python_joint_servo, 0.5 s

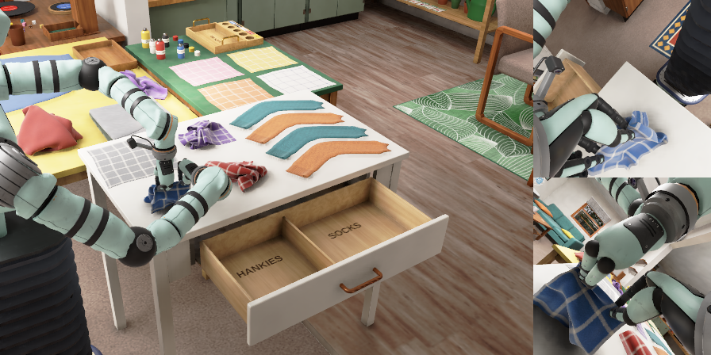R joints 44 27 -28 74 131 -78 -53, 520 -33 938, -1 59 -81, -2 81 59, 0, tips 13 30 105, 14 42 105, 5 38 52. L joints 92 18 -86 77 117 -91 16, 452 -34 937, -2 60 -80, -2 80 60, 0, tips 13 -31 105, 15 -42 105, 5 -38 53. Torso joints 288. Base. Camera -6 -1324 1853, 44 71 -55, 85 -52 2
right.servo_j([0.765, 0.473, -0.487, 1.286, 2.288, -1.367, -0.922])
right.gripper.move(0.000)
right.move_thumb(0.013, 0.030, 0.105)
right.move_index(0.014, 0.042, 0.105)
right.move_middle(0.005, 0.038, 0.052)
left.servo_j([1.611, 0.310, -1.492, 1.339, 2.046, -1.593, 0.272])
left.gripper.move(0.000)
left.move_thumb(0.013, -0.031, 0.105)
left.move_index(0.015, -0.042, 0.105)
left.move_middle(0.005, -0.038, 0.053)
torso.move(0.288)
base.move(0.000, 0.000, 0.000)

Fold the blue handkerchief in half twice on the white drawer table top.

right.servo_j([0.728, 0.489, -0.449, 1.239, 2.351, -1.429, -0.984])
right.move_thumb(0.015, 0.048, 0.098)
right.move_index(0.018, 0.024, 0.096)
left.servo_j([1.607, 0.194, -1.502, 1.203, 2.036, -1.601, 0.256])
left.move_thumb(0.015, -0.050, 0.097)
left.move_index(0.017, -0.023, 0.096)
left.move_middle(0.005, -0.038, 0.052)
